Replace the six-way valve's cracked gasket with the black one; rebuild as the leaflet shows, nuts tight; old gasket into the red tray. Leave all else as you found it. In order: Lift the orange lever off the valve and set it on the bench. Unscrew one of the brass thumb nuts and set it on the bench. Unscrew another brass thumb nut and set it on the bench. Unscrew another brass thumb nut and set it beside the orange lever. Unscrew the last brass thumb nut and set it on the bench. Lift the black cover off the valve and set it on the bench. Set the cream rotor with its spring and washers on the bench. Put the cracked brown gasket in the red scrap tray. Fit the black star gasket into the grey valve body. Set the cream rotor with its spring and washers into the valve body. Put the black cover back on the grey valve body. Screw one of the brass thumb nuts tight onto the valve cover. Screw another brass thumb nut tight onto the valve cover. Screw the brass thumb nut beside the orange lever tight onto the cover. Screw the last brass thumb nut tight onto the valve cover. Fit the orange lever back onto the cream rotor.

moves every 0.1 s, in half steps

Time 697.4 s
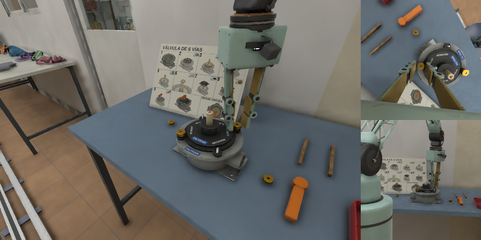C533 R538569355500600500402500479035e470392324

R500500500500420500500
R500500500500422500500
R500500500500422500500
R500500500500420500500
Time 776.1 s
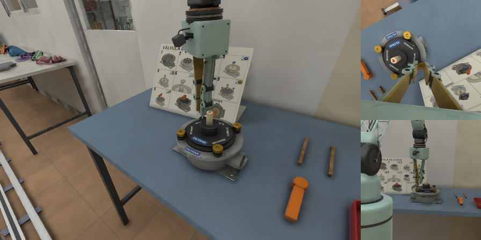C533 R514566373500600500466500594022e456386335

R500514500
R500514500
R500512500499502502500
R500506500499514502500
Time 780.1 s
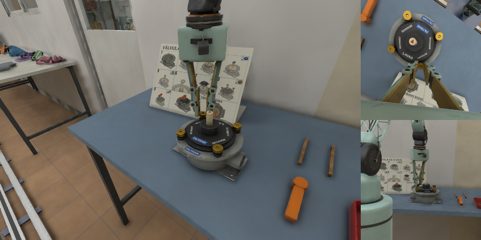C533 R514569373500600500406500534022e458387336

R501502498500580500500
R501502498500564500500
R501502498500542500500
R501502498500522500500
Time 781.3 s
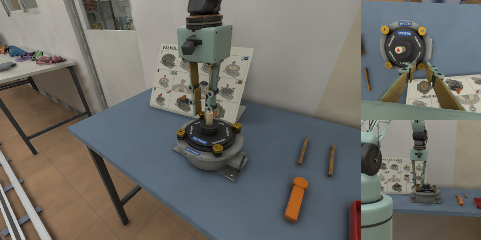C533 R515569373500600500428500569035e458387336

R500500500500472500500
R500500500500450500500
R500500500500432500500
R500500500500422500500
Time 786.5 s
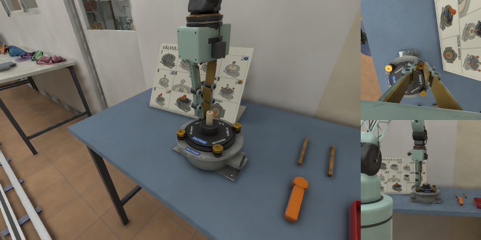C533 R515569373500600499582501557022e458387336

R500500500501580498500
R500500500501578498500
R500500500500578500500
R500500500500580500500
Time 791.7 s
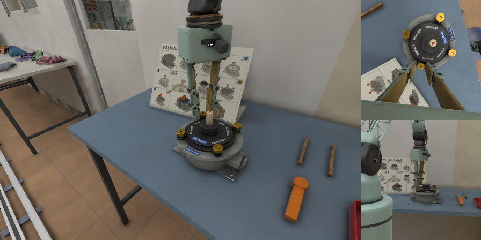C533 R515569373500600500409500459035e458387336

R500500500500422500500
R500500500500420500500
R500500500500420500500
R500500500500420500500
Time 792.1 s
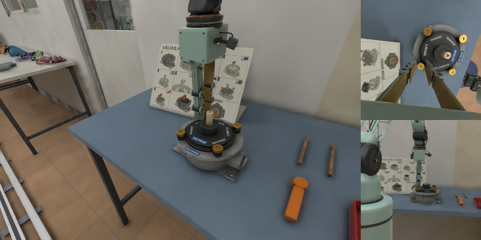C533 R514569373500600500449500414035e458387336

R500500500500422500500
R500500500500422500500
R500500500500422500500
R500500500500420500500
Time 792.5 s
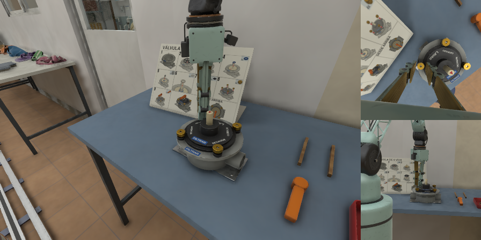C533 R515569373499600500507500400035e458387336

R500500500500420500500
R500500500500422500500
R500500500500422500500
R500500500500422500500
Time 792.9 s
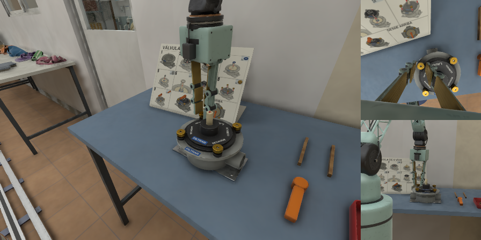C533 R515569373499600500562500422035e458388336

R500500500501420498500
R500500500501420498500
R500500500500422500500
R500500500500422500500
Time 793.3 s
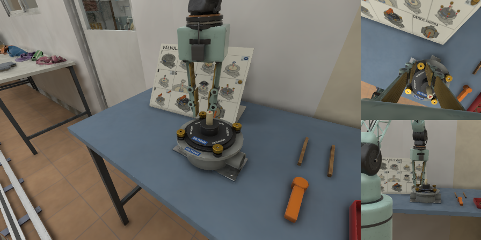C533 R515569373500600500596500472035e458387336

R500500500500420500500
R500500500500420500500
R500500500498422499500
R500500500498422499500
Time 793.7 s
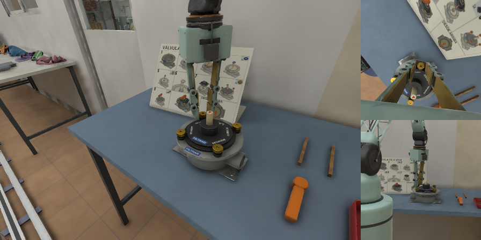C533 R514569373500600500595500532035e458387336

R500500500500422500500
R500500500500420500500
R500500500500420500500
R500500500500422500500
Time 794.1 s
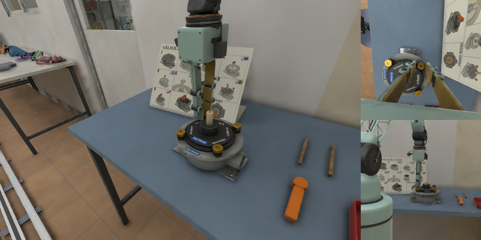C533 R514569373500600500560500580035e458387336

R500500500500422500500
R500500500500420500500
R500500500500430500500
R500500500500450500500
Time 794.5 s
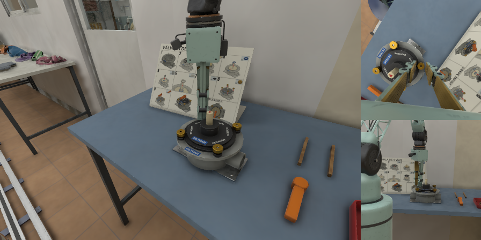C533 R515569373500600500509500600035e458387336

R500500500500470500477
R500500500500486500500
hold
hold
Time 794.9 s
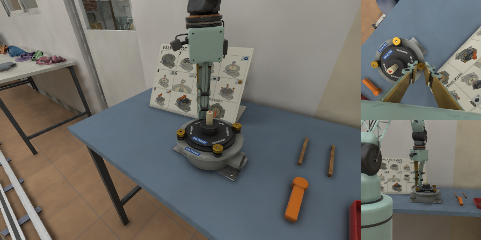C533 R514569373500600500499500600022e458387336

hold
hold
R500500500500508500500
R500500500500520500500
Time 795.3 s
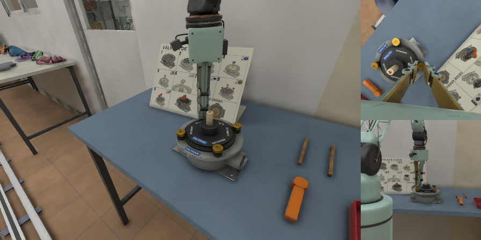C533 R514569373500600500503500600022e458387336

R500500500500538500500
R501500498500560500500
R501500498500576500500
R500500500500580500500
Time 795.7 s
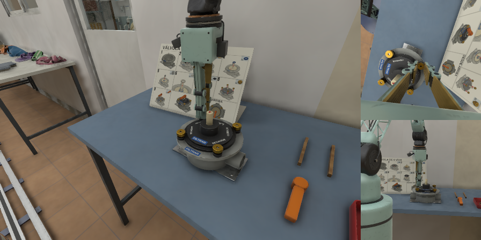C533 R514569373500600500549500587022e458387336

R500500500500580500500
R500500500500578500500
R501500498500578500500
R501500498500580500500
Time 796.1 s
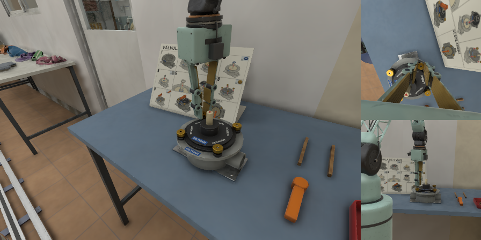C533 R514569373500600500590500544022e458388336

R501500498500580500500
R500500500500578500500
R500500500500578500500
R500500500500580500500
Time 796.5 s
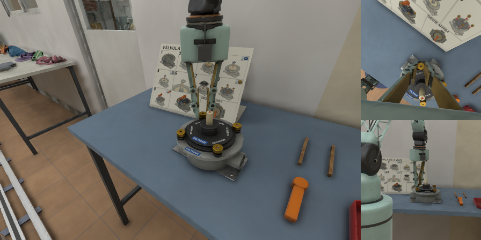C533 R514569373500600500599500485022e458388336

R501500498500580500500
R501500498500578500500
R500500500500578500500
R500500500500580500500
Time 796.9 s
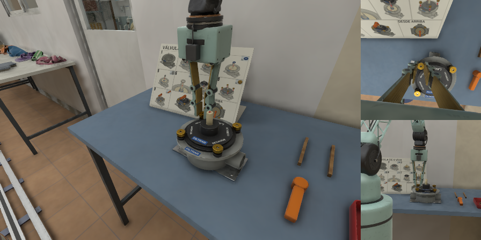C533 R514569373500600500573500431022e458388336

R500500500500580500500
R501500498500580500500
R501500498500580500500
R500500500500578500500
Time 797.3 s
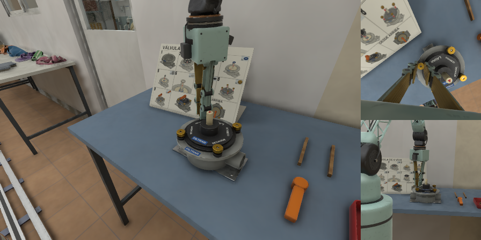C533 R514569373500600500520500402022e458388336

R500500500500578500500
R500500500500580500500
R500500500500580500500
R500500500500578500500
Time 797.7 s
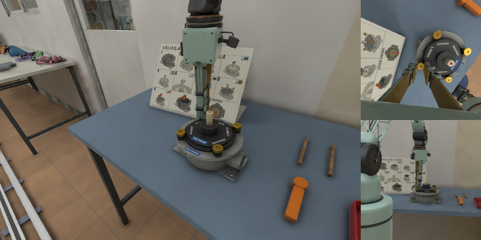C533 R514569373500600500460500408022e458388336

R500500500500578500500
R500500500500578500500
R500500500500580500500
R500500500500580500500
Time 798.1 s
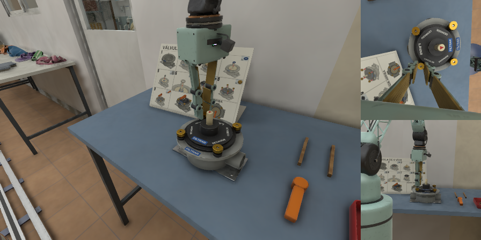C533 R514569373500600500415500447022e458387336

R500500500500580500500
R500500500500578500500
R500500500500578500500
R500500500500580500500
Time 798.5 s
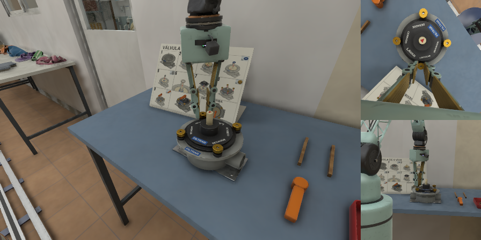C533 R514569373500600500400500505022e458387336

R500500500500580500500
R500500500500578500500
R500500500500576500500
R500500500500562500500
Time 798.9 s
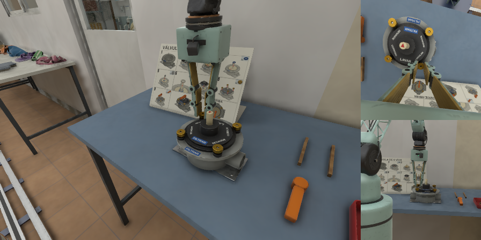C533 R514569373500600500420500559022e458387336

R500500500500542500500
R500500500500522500500
hold
hold
R501500498500500500513
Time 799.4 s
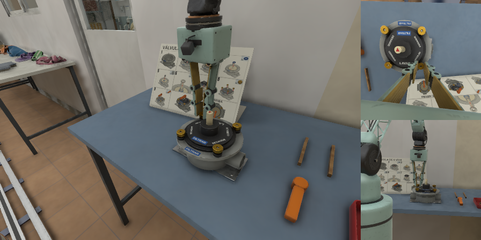C533 R514569373500600500429500570022e458387336

hold
hold
R500500500
R500500500500498500500
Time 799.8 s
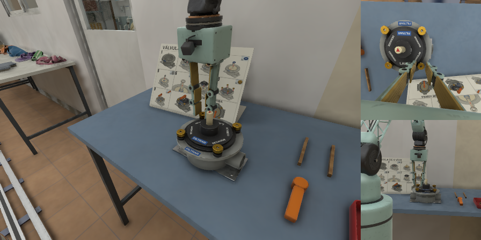C533 R515569373500600500429500570035e458387336

R500500500500486500500
R500500500500470500500
R500500500500450500500
R500500500500430500500
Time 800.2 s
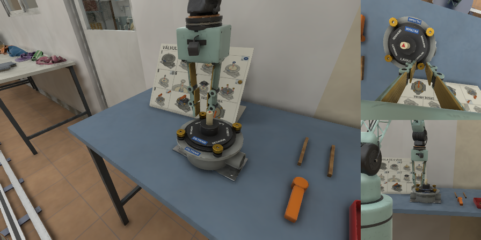C533 R515569373500600500412500547035e458387336

R500500500500422500500
R500500500500420500500
R500498500500420500500
R500498500500420500500
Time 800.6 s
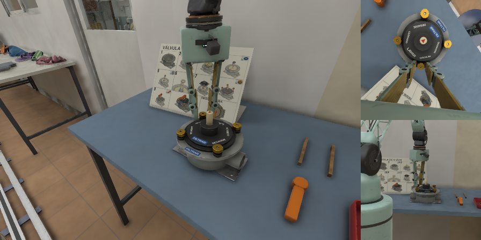C533 R515569373500600500401500487035e458387336

R500500500500420500500
R500502500500420500500
R500500500500422500500
R500500500500422500500
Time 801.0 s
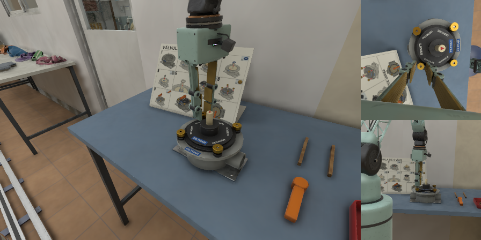C533 R514569373500600500426500433035e458387336

R500500500500420500500
R500500500500420500500
R500500500500422500500
R500500500498422499500
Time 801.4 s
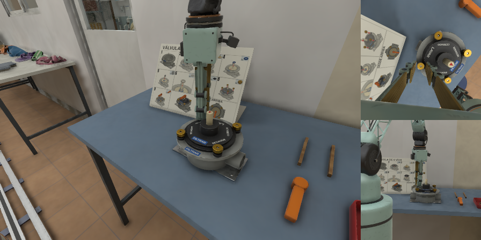C533 R514569373500600500478500402035e458387336

R500500500498420499500
R500500500500420500500
R502500501500420500500
R500500500500420500500
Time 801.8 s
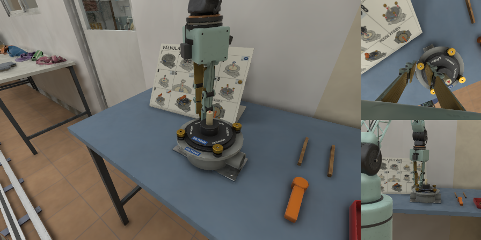C533 R515569373500600500539500408035e458388336

R500500500500420500500
R500500500500422500500
R500500500500422500500
R500500500500420500500
